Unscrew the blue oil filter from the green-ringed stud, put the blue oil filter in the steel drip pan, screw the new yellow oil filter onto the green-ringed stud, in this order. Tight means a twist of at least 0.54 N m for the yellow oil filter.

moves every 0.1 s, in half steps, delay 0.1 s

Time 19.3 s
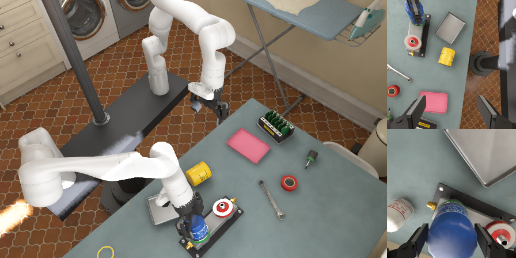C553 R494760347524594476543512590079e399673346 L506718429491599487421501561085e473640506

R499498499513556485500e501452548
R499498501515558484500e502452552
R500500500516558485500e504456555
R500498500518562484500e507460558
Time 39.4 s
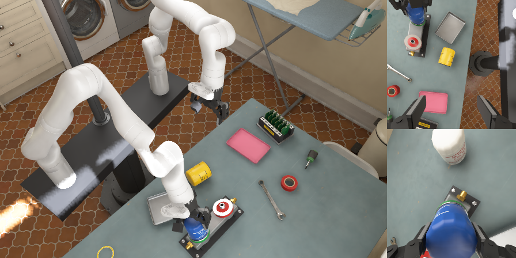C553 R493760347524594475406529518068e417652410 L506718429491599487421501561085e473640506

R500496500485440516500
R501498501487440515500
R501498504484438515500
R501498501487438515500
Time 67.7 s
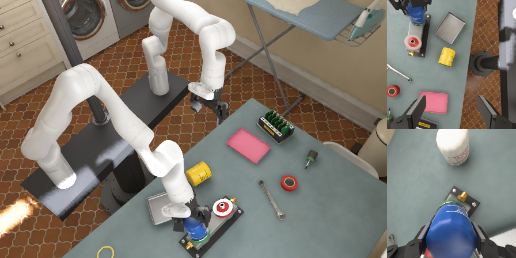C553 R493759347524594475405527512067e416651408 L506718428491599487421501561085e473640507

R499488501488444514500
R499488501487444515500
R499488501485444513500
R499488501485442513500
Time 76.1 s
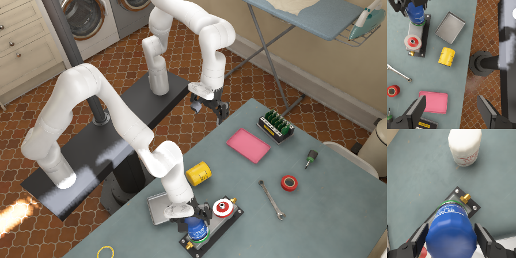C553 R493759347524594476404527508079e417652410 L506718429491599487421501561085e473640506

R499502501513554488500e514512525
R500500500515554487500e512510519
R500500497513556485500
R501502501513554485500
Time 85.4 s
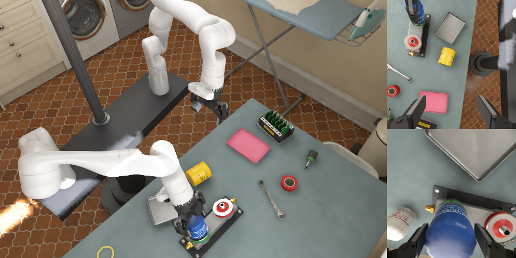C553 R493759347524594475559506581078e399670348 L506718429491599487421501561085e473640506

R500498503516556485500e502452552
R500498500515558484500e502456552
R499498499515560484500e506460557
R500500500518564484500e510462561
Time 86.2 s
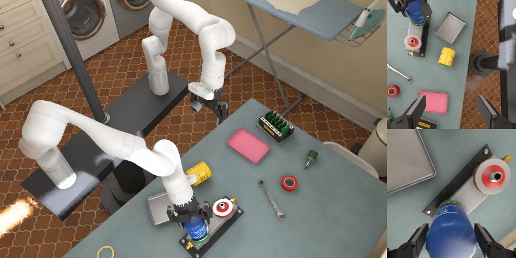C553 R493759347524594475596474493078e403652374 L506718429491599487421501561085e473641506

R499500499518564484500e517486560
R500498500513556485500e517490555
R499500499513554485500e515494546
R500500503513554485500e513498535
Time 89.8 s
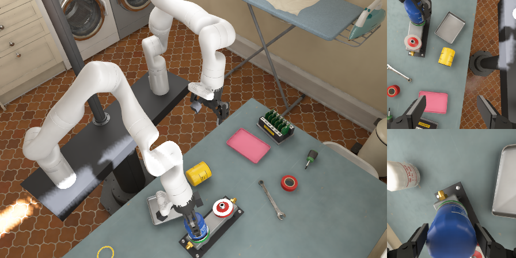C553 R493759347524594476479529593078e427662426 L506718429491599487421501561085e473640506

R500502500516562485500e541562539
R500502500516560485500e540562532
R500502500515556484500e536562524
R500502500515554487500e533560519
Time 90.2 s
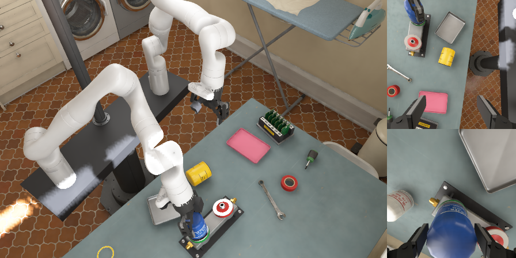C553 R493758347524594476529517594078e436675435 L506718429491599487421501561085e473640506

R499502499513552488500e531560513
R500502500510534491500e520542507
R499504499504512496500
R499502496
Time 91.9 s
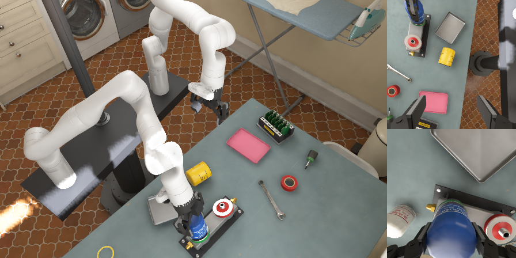C553 R493759347524594476546511588067e442686438 L506718428491599487421501561085e473640507

R496488504485444513500e464430484
R496488504487442515500e460428477
R496488504485440516500e456428470
R494488503485438516500e454428464
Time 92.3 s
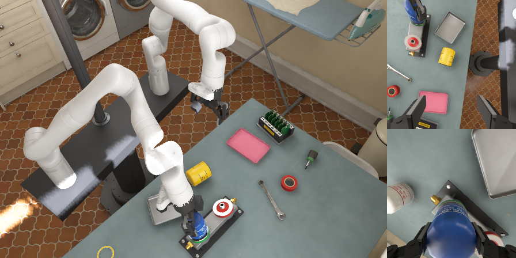C553 R493759347524594476504524597067e436674435 L506718428491599487421501561085e473640507

R494488503485436516500e452432457
R494488503484432518500e449434449
R496488501484428518500e447438442
R496488501484428518500e450448442
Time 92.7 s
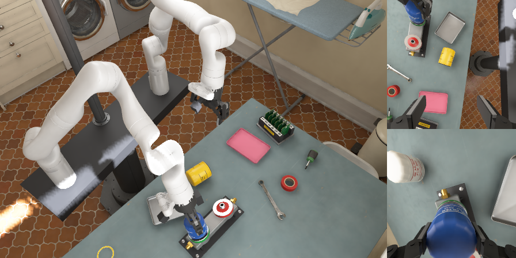C553 R493759347523594475453533582067e427661425 L506718428491599487421501561085e473640507

R496488501485436516500e456458446
R496488501487442515500e460466447
R497488503488444514500e465474456
R497488503488444514500
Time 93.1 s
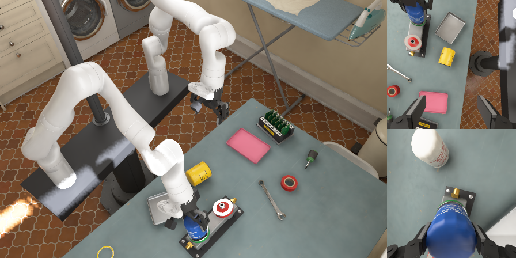C553 R493759347524594475417533545067e418653413 L506718428491599487421501561085e473640507

R497488503485442513500
R497488503485442513500
R497488503485444513500
R499488501485444513500
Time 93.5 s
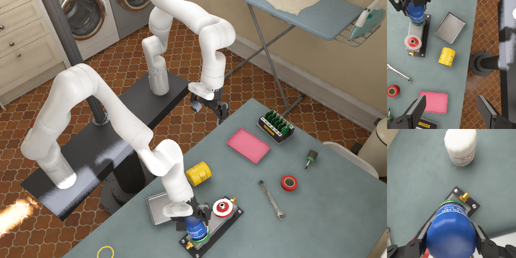C553 R493759347524594475403525502067e415651408 L506718428491599487421501561085e473640507

R499488501487442515500
R499488501487444515500
R499488501485444513500
R499488501485444513500
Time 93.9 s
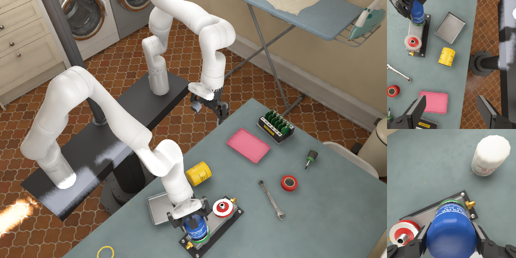C553 R493759347524594476410512459067e413650403 L506718428491599487421501561085e473640507

R499488501485444513500
R499488501485442513500
R499488501485442513500
R499488501485444513500
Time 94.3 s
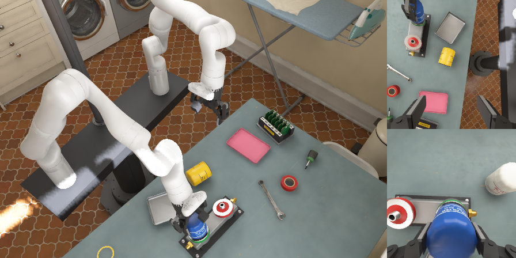C553 R493759347524594476436496424067e411649400 L506718428491599487421501561085e473640507

R499488501485444513500
R499488501485444513500
R499488501485444513500
R500488503485442513500
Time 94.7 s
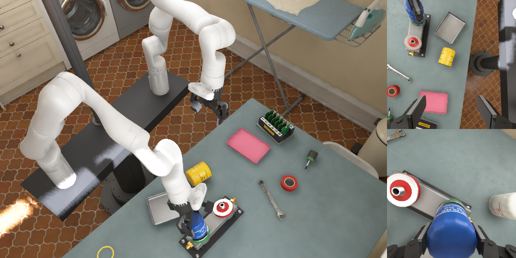C553 R493759347524594475474482405067e410648396 L506718428491599487421501561085e473640507

R500488503485442513500
R500488503485444513500
R500488503488444514500
R500488503487444515500
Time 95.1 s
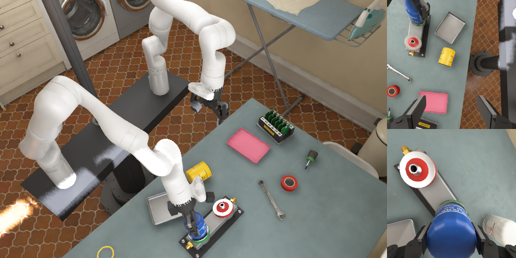C553 R493759347524594475519471406067e408648392 L506718428491599487421501561085e473640507

R500488503485442513500
R500488503485442513500
R500488503487444515500
R500488503487444515500
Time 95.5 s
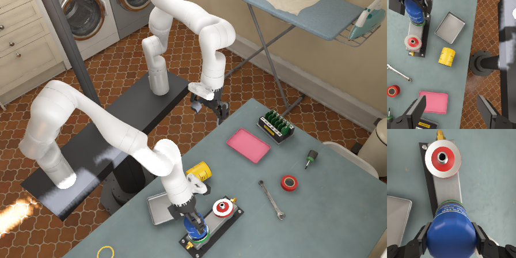C553 R493758347524594475560466427067e406649388 L506718428491599487421501561085e473640507

R500490503488444514500
R498490504488444514500
R498490504485444513500
R498490504485444513500
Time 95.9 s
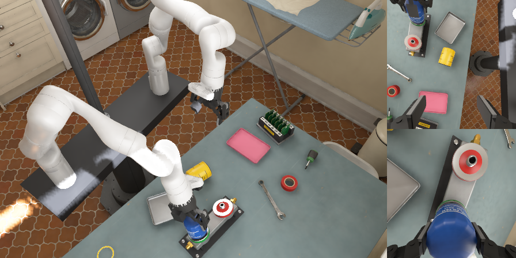C553 R493758347524594476587468463067e405649383 L506718428491599487421501561085e473640507

R498490504487446515500e486504470
R498490504487446515500e481508455
R498490504487442515500e480514448
R498490504485438516500e480520440
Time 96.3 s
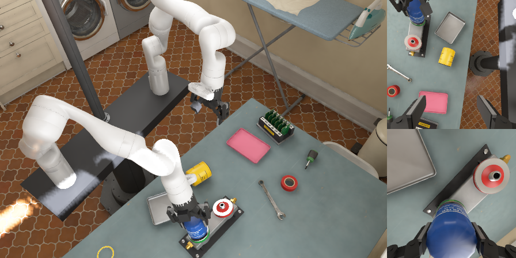C553 R493758347524594475597477506067e403651377 L506718428491599487421501561085e473640507

R498490504484434518500e482526435
R498490504484432518500e485532436
R498490504485434516500e486536437
R498490504485438516500e489540440
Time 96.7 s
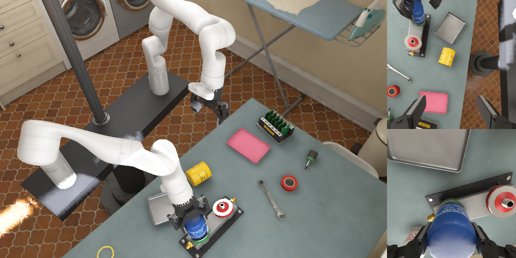C553 R493758347524594475584493554067e400657363 L506718428491599487421501561085e473640507

R498492504485438516500e491544443
R498492504487440515500e494544449
R497492503487444515500e497546452
R499492501487446515500e499550455
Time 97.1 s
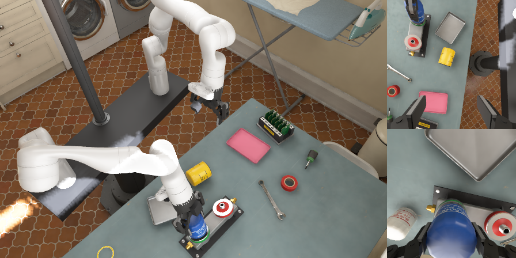C553 R493757347524594476550509586067e398667351 L506718429491599487421501561085e473640507

R501500499488460511500e504542466
R500500497496482504500
hold
hold
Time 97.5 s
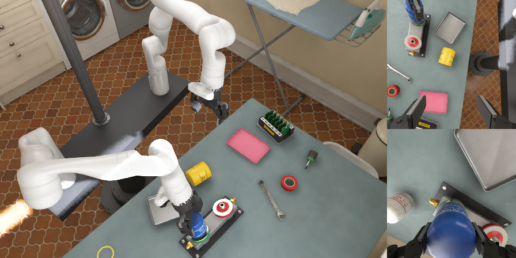C553 R493757347524594476527517595067e399675343 L506718429491599487421501561085e473640507

hold
R495478507 L494510497496504496500
R487458515 L489524494492508491500
R470446533504500504500 L481534491488514487500
R454458547511500512500 L479542489487516482500
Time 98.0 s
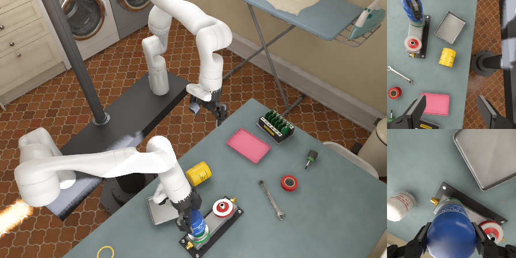C553 R491752349525594476527517595067e397672345 L505721428494599484423505563085e471639509

R443480560515500516500e491488505 L478544490485518481500
R436506566519500521500e499502496 L474544489482520481500
R436526566520500522500e503512492 L478548488482518481500
R442530564520500519500 L478552485484518482500
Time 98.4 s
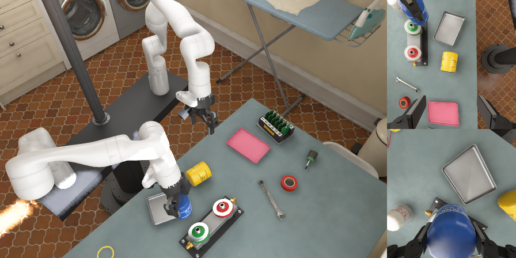C553 R479748361514598486526510596067e394669346 L501731425504596473434523572085e465635516

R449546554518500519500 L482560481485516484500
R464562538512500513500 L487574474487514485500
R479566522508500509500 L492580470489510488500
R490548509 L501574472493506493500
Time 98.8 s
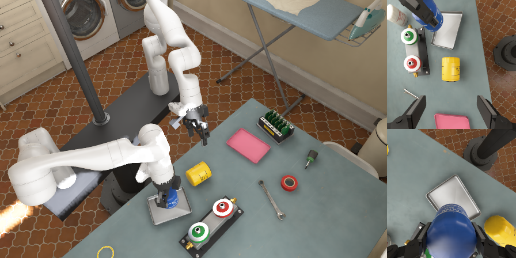C553 R469758373501600498525502597067e396672344 L497745420511592462447538576085e463634516

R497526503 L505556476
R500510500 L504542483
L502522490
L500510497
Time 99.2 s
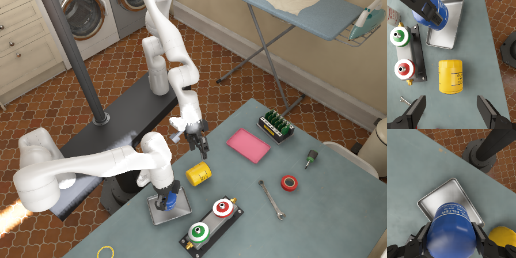C553 R467765374500600499525501597067e397676342 L497757415513590459450541576085e466638507

hold
hold
R501512501499500493500 L505514493500498500500
R501526501498500486500 L506530486499496501500
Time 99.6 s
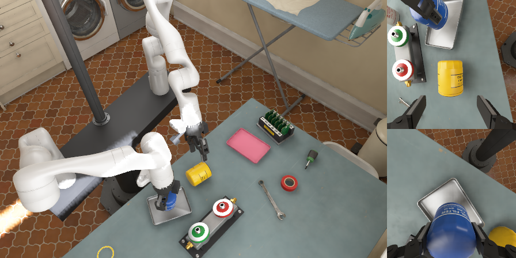C553 R467765374500600500525501597067e397676342 L497759415513590459450542576085e466639506

R499532499498500483500 L507546480
R499528499496500484500e474506480 L510546478499498501500
R500524500499500490500e487510485 L507548478
R500518503 L507544480500498500500
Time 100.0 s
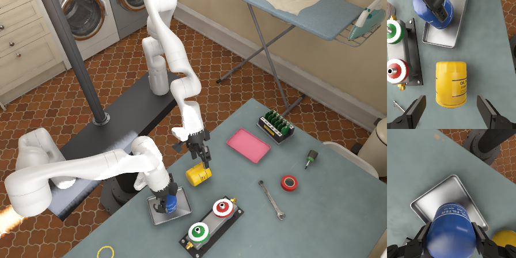C553 R468772374511599497525500597067e392676339 L499767410513590459448541575085e469643499

L505534485
R500506500 L503524489
R500506500500500500500 L503512494
hold
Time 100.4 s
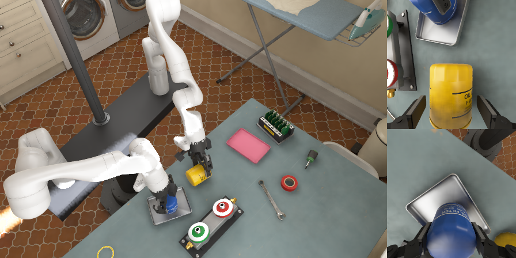C553 R468774374512599497525500597067e391677338 L500775407513591460448541575085e471648493

L500500500
R497506500501500499518 L500500500500500500460
L500500500500500500460
R497506500501500501500 L500500500500500500460
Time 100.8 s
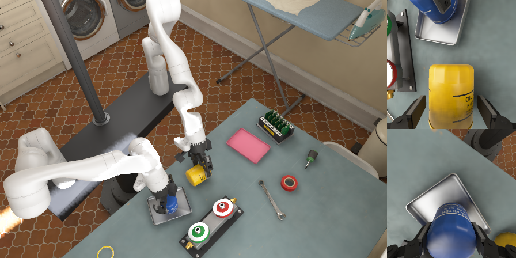C553 R468774374513599497525500597067e391676338 L500776407514590459448541575085e471648492

hold
L500500500500500500460
R500504500 L500500500500500500460
L499500501500500500490
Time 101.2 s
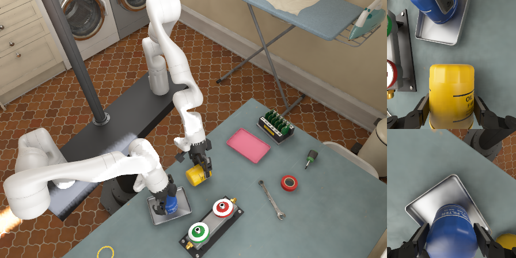C553 R467775374513599497525500597083e391677338 L500776407514590459448541574067e471648492

L499500501500500500490
L500500500500500500490
L500500500
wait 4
R497480500 L500478500
R496456501 L499454499500500503500
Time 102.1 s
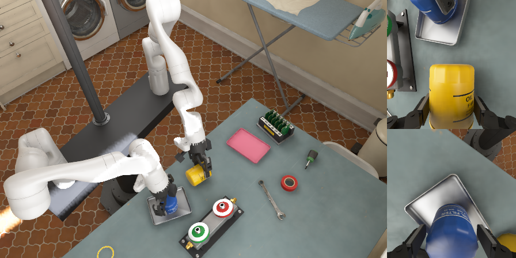C553 R467775374513599497525499597085e391677338 L500776407514590459448542574067e471648492

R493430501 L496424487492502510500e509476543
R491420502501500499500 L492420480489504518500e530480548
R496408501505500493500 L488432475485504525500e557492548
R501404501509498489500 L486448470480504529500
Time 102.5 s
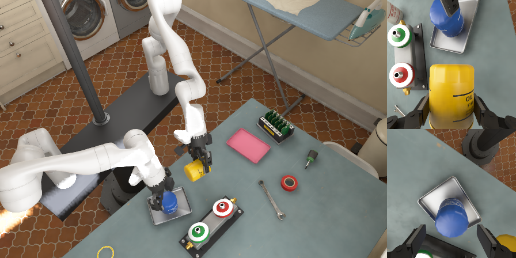C553 R466760375514599497525499597085e386670340 L499763405507589456446541574067e473644500

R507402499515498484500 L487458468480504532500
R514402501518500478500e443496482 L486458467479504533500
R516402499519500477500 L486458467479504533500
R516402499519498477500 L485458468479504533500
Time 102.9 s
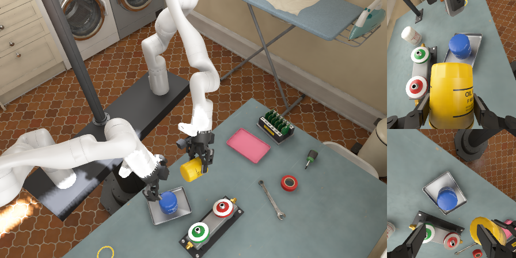C553 R467739375526596507524487596085e374665339 L496752398487582444439538570067e489646508

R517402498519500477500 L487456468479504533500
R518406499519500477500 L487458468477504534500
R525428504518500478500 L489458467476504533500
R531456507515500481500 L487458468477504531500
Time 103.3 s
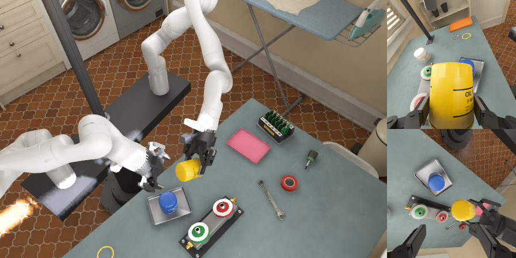C553 R471717375543588520519470593085e364666337 L492743391467566433432533566067e505653513

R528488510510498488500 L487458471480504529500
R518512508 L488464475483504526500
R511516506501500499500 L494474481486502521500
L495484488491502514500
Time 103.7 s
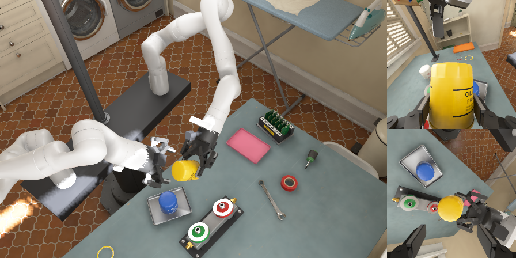C553 R476713377550582527515461591085e364669334 L489735385453548426428528564067e518664515

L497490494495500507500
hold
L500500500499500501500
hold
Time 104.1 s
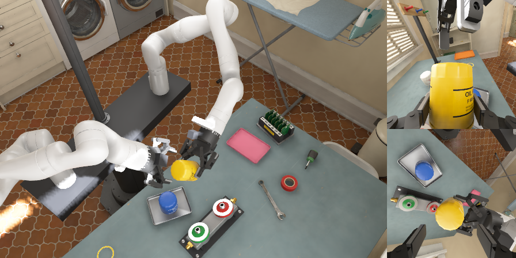C553 R477713377551582527515461591085e364669334 L489732383450542424426525563067e522668516

L500500500
R500502500
R506510500503500497500
R511522503507498493500
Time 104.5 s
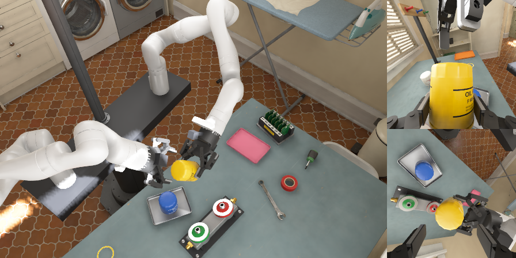C553 R477713377551582527515461591085e364670334 L489733383449541424426525563067e523669516

R515532505510496491500
R518536508512496489500
R521538511509498492500
R524536511e519530485
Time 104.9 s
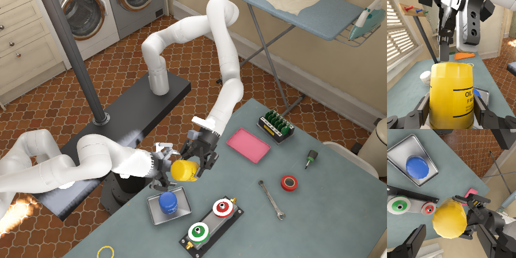C553 R480720379555577534511454588085e364678328 L489733383449541424426525563067e523669516

R521526514e522518494
R514518509500500500500
R505510506
hold
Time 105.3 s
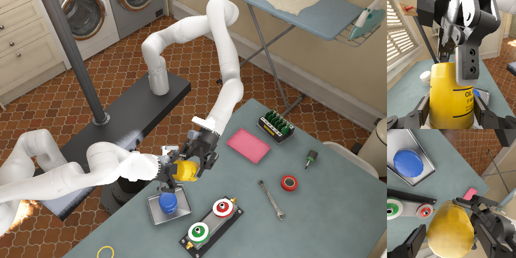C553 R484726381556575535510452587085e368682326 L489733383449541424426525563067e522669516

hold
R499498499500500500460
R500498500500500500460
R501500499500500500460
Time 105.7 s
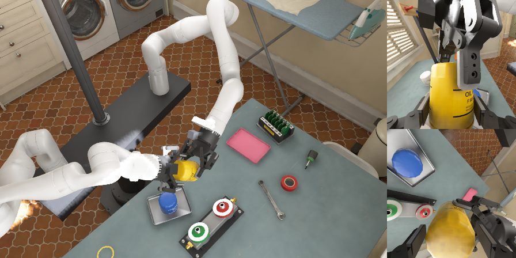C553 R485726381556575535510452587085e368682326 L489733383449541424426525563067e523669516

hold
R500500500500500500460
R499500501500500500460
R499500501500500500490 L500500500500500500518
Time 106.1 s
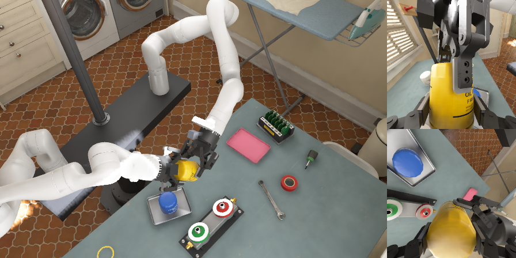C553 R485726381556575535510452587067e368682326 L489733383449541424427526563067e523669516

R499500501500500500490
R501500501500500500490
hold
hold
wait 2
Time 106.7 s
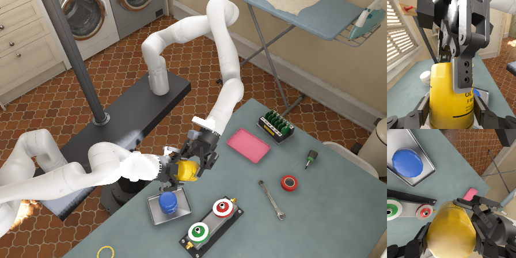C553 R485726381556575535510452587067e368682326 L489733383449541424427526563069e523669516

hold
hold
hold
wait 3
R500502492498506504500 L511492515
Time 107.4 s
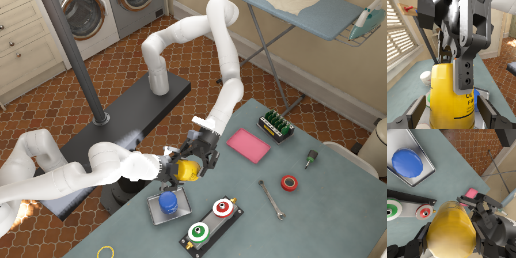C553 R485727381556575535510452587067e368682326 L489733383449541424427525563085e522669516

R502506482497512508500 L522482534
R503510473492520512500 L540474553
R505516463489526518500 L542470564
R506518456488532522500 L548468573504498496500
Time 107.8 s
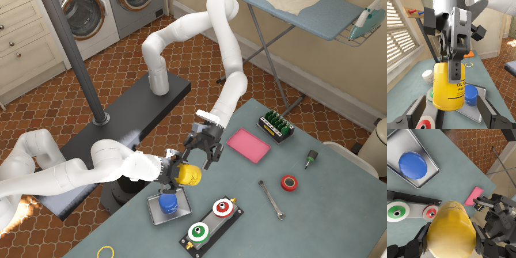C553 R485728377554580528521456587067e369677330 L493729390450541424426526563085e523666522

R505522446486538526500 L547472576509494492500
R506522441482544525500 L536480570513490485500e440430547
R507524439481546523500 L531492561519486480500
R505520444481542520500 L520496552521486478500
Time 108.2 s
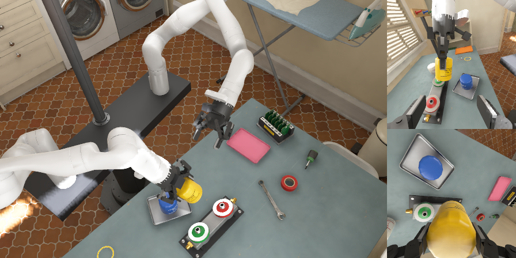C553 R487734366542591505552472580067e377665341 L504724406457549424425527560085e515654536

R507518451479536516500 L522498551522484477500
R508522458481528512500 L522500551522484477500
R507532464484516509500 L518496549522484474500
R510544469488500508500 L520498549524484476500
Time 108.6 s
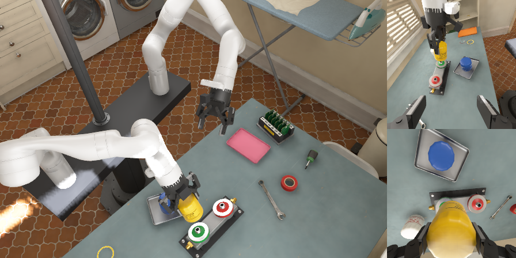C553 R488738355528594482575490565067e389660352 L509723418475566429423530556085e496640540

R511550479490488507500e527528489 L519496550522484477500
R510542488493486504500 L522498551521484475500
R507528496497488503500 L519496550521484475500
R503512497 L519496550522484477500
